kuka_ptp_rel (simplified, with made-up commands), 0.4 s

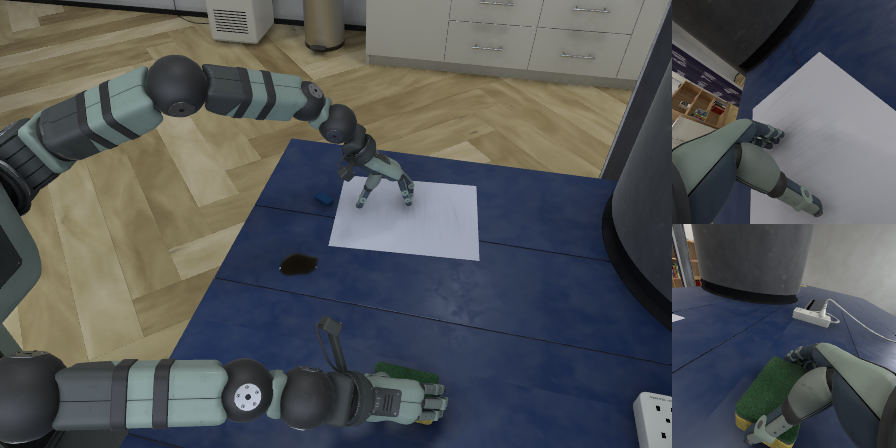R joints 96 -6 43 29 10 -21 -1, 739 56 30, 6 62 -79, 100 -2 5, 81, tips 12 -13 102, 18 90 104, 3 90 105, -10 90 102. L joints 118 13 -37 64 -30 -17 23, 632 457 15, -3 -8 -100, -92 -40 5, 81, tips 13 10 103, 18 -89 104, 3 -90 105, -11 -90 102. Torso joints 531. Camera 760 -351 726, -20 70 -69, 97 25 -2

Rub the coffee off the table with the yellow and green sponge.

R: PTP_REL {A1 -0.17, A2 -0.13, A3 -0.06, A4 -0.40, A5 -0.02, A6 -0.22, A7 0.00}
R: GRIP(24.4)
R: SET_thumb({thumb_x 1.5, thumb_y 38.2, thumb_z 0.0})
R: SET_index({index_x -0.9, index_y -26.7, index_z 3.7})
R: SET_middle({middle_x 0.1, middle_y -16.6, middle_z 0.2})
R: SET_ring({ring_x 0.1, ring_y -9.4, ring_z -0.3})
L: PTP_REL {A1 -0.08, A2 0.03, A3 0.04, A4 -0.15, A5 0.02, A6 -0.08, A7 0.04}
